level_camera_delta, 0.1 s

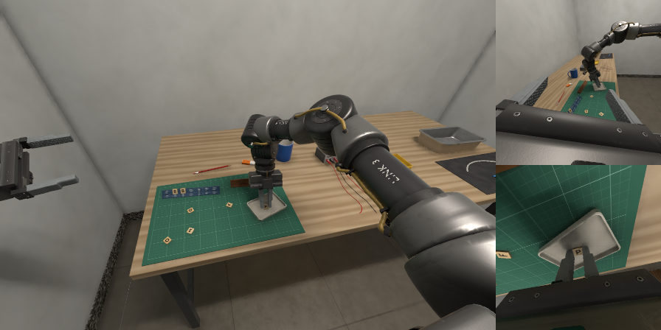R 64 552 477, 4 93 -37, 99 0 12, 17. L -398 259 355, 85 7 52, 47 35 -81, 110. Camera 571, 0 62 79, 100 0 0

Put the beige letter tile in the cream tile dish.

R500500500500500500513 L500500500
